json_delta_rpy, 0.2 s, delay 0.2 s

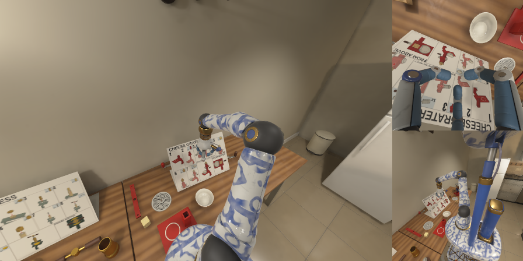R 470 -218 246, 0 0 -100, 20 98 0, 28, tips 0 -22 132, 19 11 133, -19 11 132. Base. Camera 16 106 825, 71 -41 -57, -51 -86 0

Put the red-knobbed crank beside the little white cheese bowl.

{"arm": {"position": {"x": 6.7, "y": 55.5, "z": -7.8}, "rotation": {"roll": -0.7, "pitch": -1.4, "yaw": -7.7}, "grip": 0.31, "thumb": {"thumb_x": 0.0, "thumb_y": -1.1, "thumb_z": 0.0}}}
